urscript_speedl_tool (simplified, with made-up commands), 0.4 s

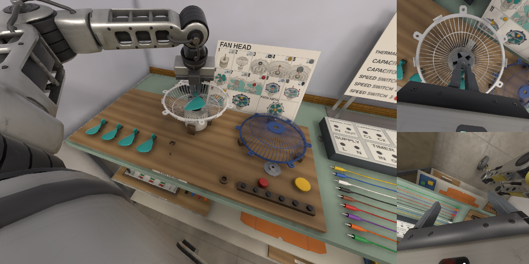R 398 219 -133, 0 100 0, -96 1 -29, 110. L -9 278 458, 1 94 34, 100 1 -5, 10. Base. Head 32 47. Camera 477, 0 73 68, 100 0 0

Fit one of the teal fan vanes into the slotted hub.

right: speedl(in_tool([0.000, 0.000, 0.000, 0.00, 0.00, 0.00]), a=5)
right: rq_move(0)
left: speedl(in_tool([0.001, -0.002, 0.008, 0.00, 0.00, -0.01]), a=5)
left: rq_move(254)
set_base([0.000, 0.000, 0.000])
set_head([0.00, 0.00])
